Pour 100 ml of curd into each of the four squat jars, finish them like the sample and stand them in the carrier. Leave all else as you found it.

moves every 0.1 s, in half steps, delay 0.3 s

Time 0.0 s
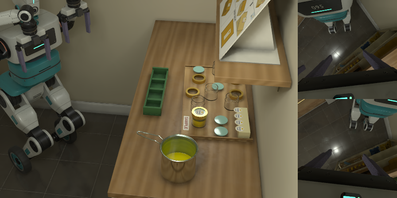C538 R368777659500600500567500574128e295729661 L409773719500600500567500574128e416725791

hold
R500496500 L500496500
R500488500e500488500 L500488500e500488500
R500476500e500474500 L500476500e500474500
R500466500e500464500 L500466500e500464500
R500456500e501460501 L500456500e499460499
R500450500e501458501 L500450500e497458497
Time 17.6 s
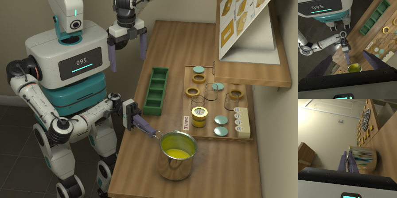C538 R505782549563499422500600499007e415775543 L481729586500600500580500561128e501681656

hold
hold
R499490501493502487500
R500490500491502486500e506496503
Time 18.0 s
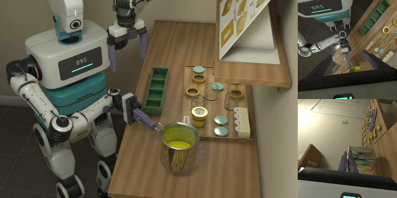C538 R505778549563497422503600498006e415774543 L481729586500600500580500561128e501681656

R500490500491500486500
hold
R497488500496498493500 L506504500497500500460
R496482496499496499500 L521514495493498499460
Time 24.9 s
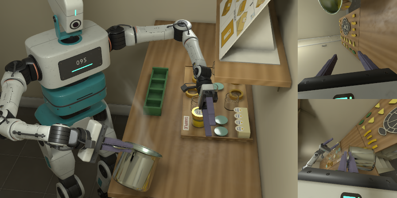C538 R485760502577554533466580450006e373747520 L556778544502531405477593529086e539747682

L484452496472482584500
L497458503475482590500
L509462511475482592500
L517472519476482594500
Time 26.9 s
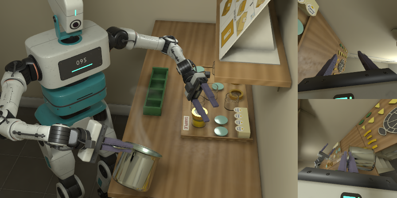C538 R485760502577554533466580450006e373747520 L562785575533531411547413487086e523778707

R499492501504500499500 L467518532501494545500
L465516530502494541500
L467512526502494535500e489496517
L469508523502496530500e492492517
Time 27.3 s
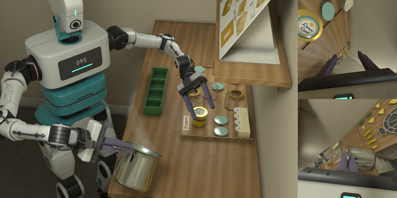C538 R485760502577554533466580450006e374747520 L556790582526541412575435492086e519778713

L473506519500498525500e493492513
L478504515502498521500e496492510
L483502512502498516500e496496507
L489502509502500510500e497498506
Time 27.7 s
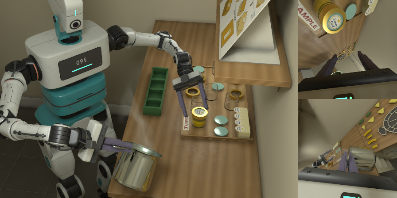C538 R485760502577554534465580451006e374747520 L549792588517548414590457494086e517777717

L493502504500500506500e499500501
L497500503
hold
hold
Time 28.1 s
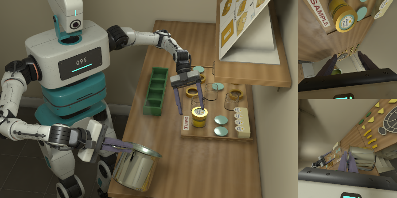C538 R485760502577554534465580451006e374747520 L546793590513550415594467495086e516776718

L500500503
L503502520503496503500
L506508539504490507500
L511516566504484513500
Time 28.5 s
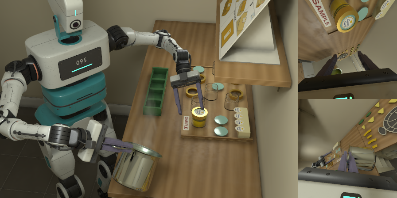C538 R485760502577554534465580451006e374747520 L546793590513550415594467495086e516777718

L516522587506478517500
L517524600509474520500
L517524603510474521500
L517526603509474520500
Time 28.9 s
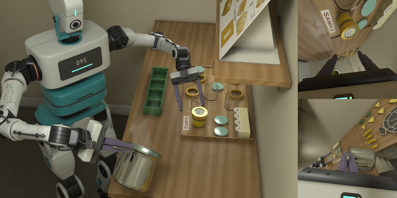C538 R485760502577554534465580450006e374747520 L548796604518555418597476505086e506784723

L517526603510474518500
L517526600512474520500
L516524596509476520500
L513520576507482515500
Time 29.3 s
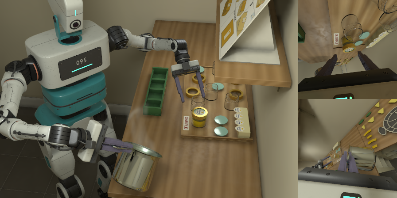C538 R485760502577554534465580450006e374747520 L552802626524563427597490523086e491789729

L507512551504488510500
L505506524503494506500
L502502507501498501500
hold
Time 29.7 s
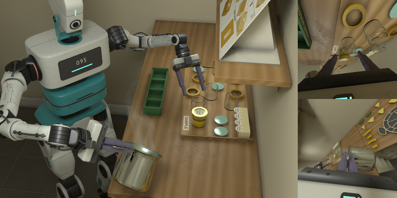C538 R485760502577554534465580451006e374747520 L555806643526570434593499536086e484789732

L499500501
hold
hold
hold
L503514497
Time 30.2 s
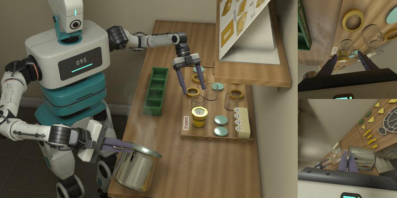C538 R485760502577554534465580451006e374747520 L555807643527571434593500537086e484789732

L507530493
L510542487e501502499
L511548483
L510544479
L510536479
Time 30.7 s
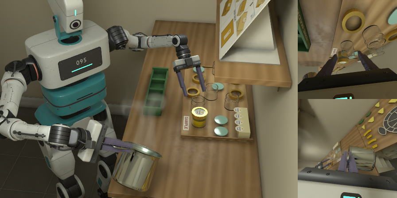C538 R485760502577554534465580451006e374747520 L556811642526570434593500537086e484790731

L508530480
L508524483
L504514490
hold
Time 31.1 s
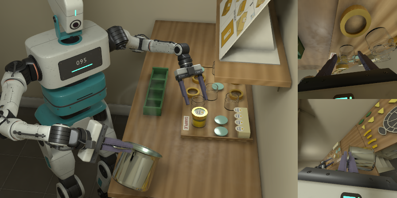C538 R485760502577554534465580451006e374747520 L558821637526571434593500537086e486791730

hold
L499498501500500500472
hold
hold
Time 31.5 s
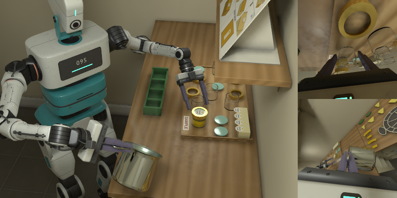C538 R485760502577554534465580451006e374747520 L559823635527571434593500537086e487792729

hold
hold
hold
hold
hold
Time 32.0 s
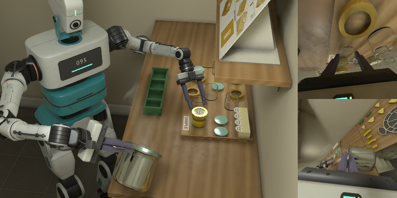C538 R485760502577554534465580451006e374747520 L559823635527571434593500537066e487792729

Le499506496
Le494520486
Le491532478
R499494501504500499500 L499494501e493530476
R500496503507500501500 L499478501e503514486
R501498501509500503500 L499458496
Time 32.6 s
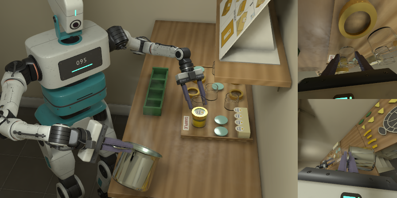C538 R485760502577554534465580451006e374747520 L559823635526571434593500537066e486795726

L491434483500502500500e534492491
R499492501503502497500 L482418466500504500500e549486486
L475418451500508500500
L468434438500510500500
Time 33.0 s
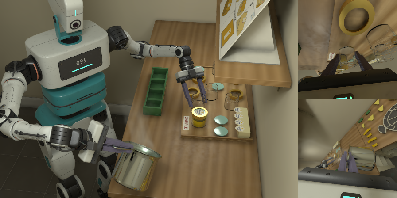C538 R485761502575556536463580453006e377746520 L559817634526571434593500537066e489797724

R499494501 L462462421500512500500
L456488410497514500500
L453498405497514500500
L452498403497514500500
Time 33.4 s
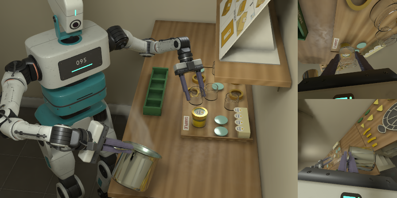C538 R485761502575556535462580453006e376746520 L553801622523571434595499532066e503790720

L453502405497514500500
L455508409497514500500e560462452
L457512412497514500500e547492437
L459514413497512500500e531530419
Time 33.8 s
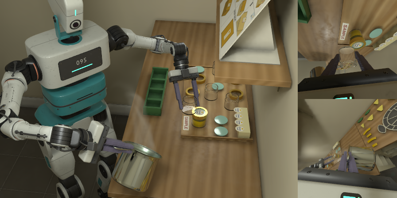C538 R485761501576556535463580453006e376746520 L543801601515571432598500522066e518780714

L456516410497514500500e517552405
L452518406499514501500
L450516405500514500500
L450514405499514499500
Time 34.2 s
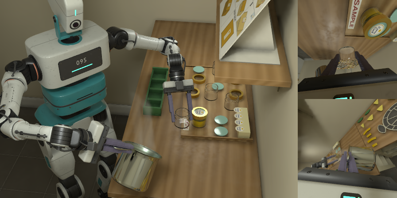C538 R485761502575556535463580453006e376746520 L533805579508571430599500511066e526784696

L453516405499514499500
L452516406497514500500
L452514409497514500500
L455514412500512500500
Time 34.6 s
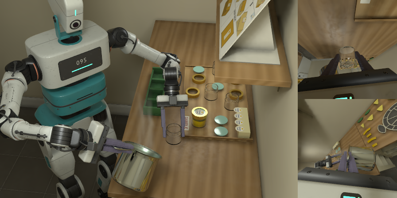C538 R485761501576556535463580453006e376746520 L522809557500571430600500500066e525793673

L455508423500508500500
L454502436
L459498450497500500500
L467496462
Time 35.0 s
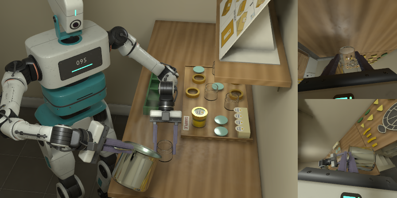C538 R485761501575556535463580453006e376746520 L513812540494572430600500492066e521795654

L481498479
L493498493
hold
hold
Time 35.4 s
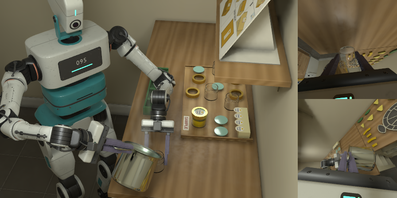C538 R485761501576556535463580453006e376746520 L505812530494571430600500491066e517796645

R510486515493500504500
R520480528483500512500
R525474535482498513500
R523476534483498512500
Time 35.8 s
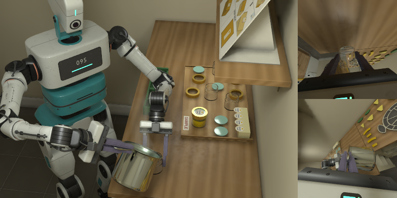C538 R487760503573561532459576449006e377745520 L505813529494571430600500491066e517796645

R522478532483500512500
R520480531482500513500e527454512
R516484527486500509500e527462509
R509486517492500506500
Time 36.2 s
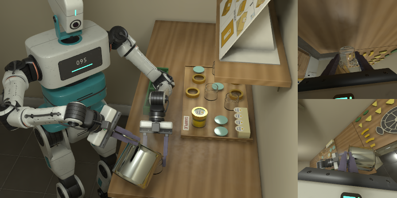C538 R492757509566572523452564440006e383736522 L505813529494571430600500491066e517796645

R504490510494500503500
R503492506496500501500
R502492507497500500500
R499492504499500501500
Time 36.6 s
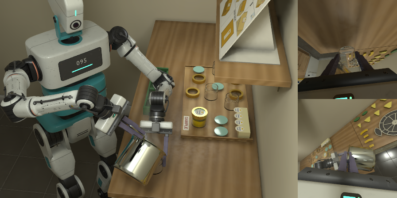C538 R495756513561577517448555435006e387731524 L505813529494571430600500491066e517796645

hold
R499490501497500500500
hold
R497492503499500501500
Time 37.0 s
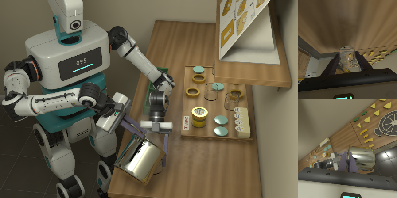C538 R495756514560578516448554434006e388730524 L505812529494571430600500491066e517796645

R499494504499500501500
hold
hold
hold
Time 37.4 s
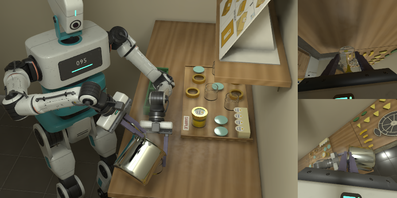C538 R496755515560579515447553433006e388730525 L505813529494571430600500491066e517796645

hold
R499492501499500501500
R499492504
R499490504497500500500
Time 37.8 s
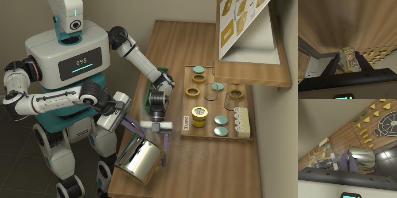C538 R496755515560579515447553433006e388730525 L505813529494571430600500491066e517796645

R499492504497500500500
R499492501
R499492504497500503500
R499490504
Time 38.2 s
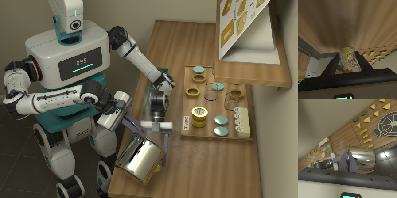C538 R496755515559579514447552433006e389729525 L505813529494571430600500491066e517796645

R499492504
R500492503497500500500
hold
hold
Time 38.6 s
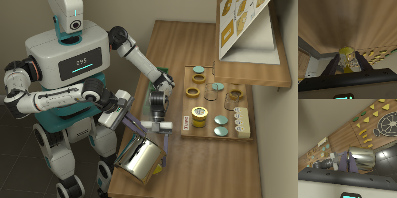C538 R496755516558580514446550432006e390729525 L505813529494571430600500491066e517796645

R497492503
hold
hold
hold
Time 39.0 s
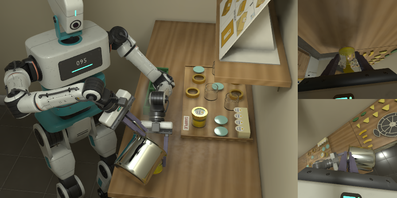C538 R496755516558580513446550432006e390728525 L505813529494571430600500491066e517796645

R499492501499500501500
hold
hold
R497494503497500500500
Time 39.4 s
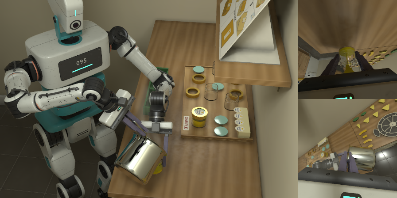C538 R497755516557581513446549432006e390728526 L505813529494571430600500491066e517796645

R499494504
R499492504499500501500
R499490504499500501500
hold
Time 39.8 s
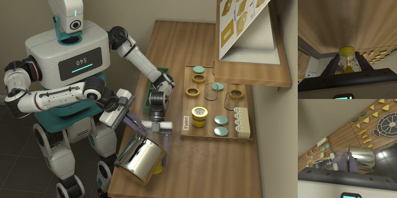C538 R497755516557581512446549431006e390728526 L505813529494571430600500491066e517796645

R497492503496500501500
hold
hold
hold
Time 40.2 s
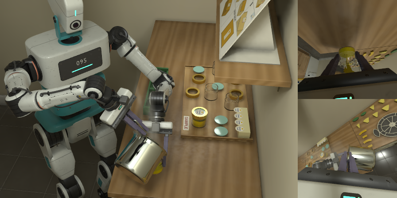C538 R497755517557582511445548431006e391728526 L505813529494571430600500491066e517796645

R499494501
hold
hold
R497492503499500501500
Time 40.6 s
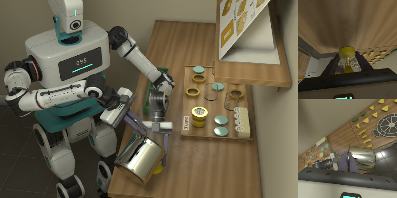C538 R497755517557582511445547431006e391727526 L505813529494571430600500491066e517796645

R499492504
hold
hold
hold
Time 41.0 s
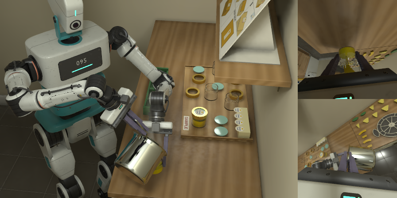C538 R497755517556582511445547431006e392727526 L505813529494571430600500491066e517796645

hold
hold
R497492503497500503500
hold
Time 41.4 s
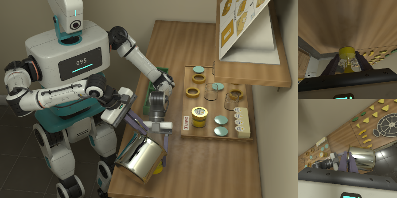C538 R497755517556582511445547431006e392727526 L505813529494571430600500491066e517796645

hold
R499492501499500499500
hold
hold
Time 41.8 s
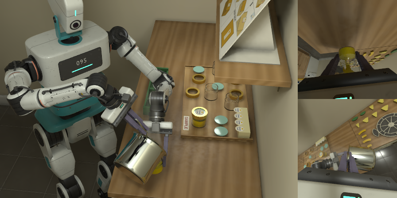C538 R497755517555583510445546430006e392727527 L505813529494571430600500491066e517796645

hold
hold
hold
hold
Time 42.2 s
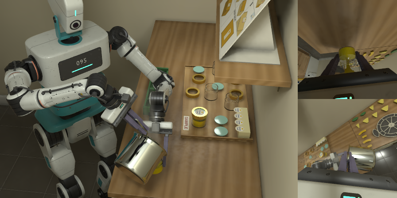C538 R497755517556582511445546430006e392727527 L505813529494571430600500491066e517796645

R491496494504500496500
R484498485511500491500
R474502472515500487500
R471502467518500484500
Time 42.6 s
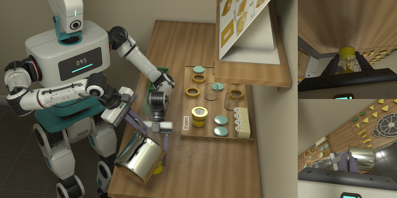C538 R497755517557581512446548431006e391728526 L505813529494571430600500491066e517796645

R474504469520500486500
R477504475518500487500
R481500482514500488500
R484500485511500491500e486512495
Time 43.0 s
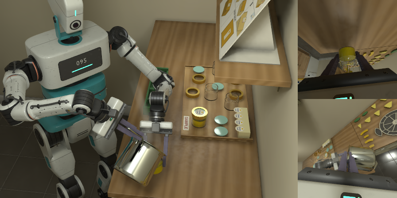C538 R492757510566572523452563439006e383736522 L505813529494571430600500491066e517796645

R490498490508500494500e491504497
R493496496
R494494500503500497500
hold
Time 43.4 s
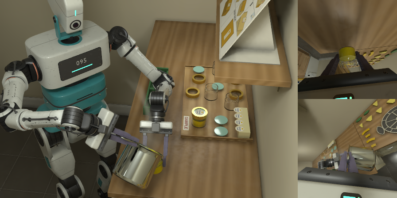C538 R489759506570565529457571445006e380740521 L505813529494571430600500491066e517796645

hold
hold
hold
hold
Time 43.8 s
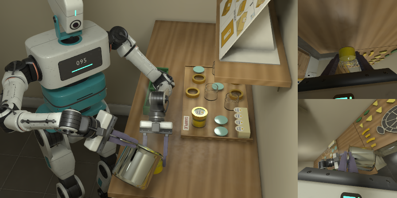C538 R488759506570565529457572445006e379740521 L505813529494571430600500491066e517796645

hold
hold
hold
L509496514
